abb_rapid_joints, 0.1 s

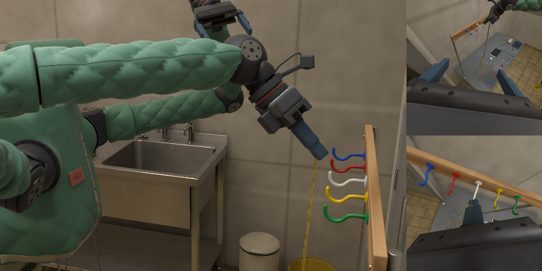R joints -19 126 35 105 -85 60 16, 799 -452 1571, 67 -10 -73, 26 -89 36, 0. L joints 94 33 -33 118 -89 87 17, 585 44 1724, 47 -73 -49, -88 -43 -20, 110. Torso joints 833. Camera 718 -1251 1837, -15 95 -29, 99 15 0
T_ROB_R: MoveAbsJ [-18.6,126.0,35.2,104.6,-85.2,60.2,16.2], vmax, fine, tool0;
T_ROB_R: g_MoveTo 0.0;
T_ROB_L: MoveAbsJ [94.5,33.1,-33.4,117.6,-88.8,87.3,16.9], vmax, fine, tool0;
T_ROB_L: g_MoveTo 110.0;
Set_torso [833.5];

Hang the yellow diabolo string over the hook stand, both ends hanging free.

T_ROB_R: MoveAbsJ [-18.1,123.7,35.2,104.2,-85.7,61.2,14.1], vmax, fine, tool0;
T_ROB_R: g_MoveTo 0.4;
T_ROB_L: MoveAbsJ [94.5,33.1,-33.4,117.7,-88.8,87.3,17.0], vmax, fine, tool0;
